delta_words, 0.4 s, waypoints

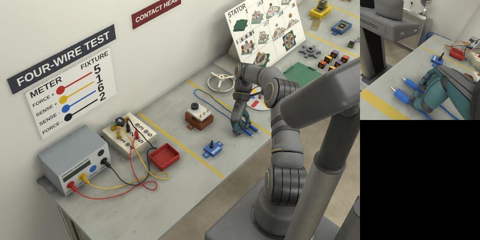R 228 1131 1018, 36 90 -24, -70 9 -71, 8, tips 15 25 91, 15 54 91, 5 37 62. Base. Camera 1130, 0 72 69, 100 1 0

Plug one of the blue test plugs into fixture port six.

R right 1 down 1 near 1 tipaway 0 close 7t500504500i501494500m500500500 B500500500
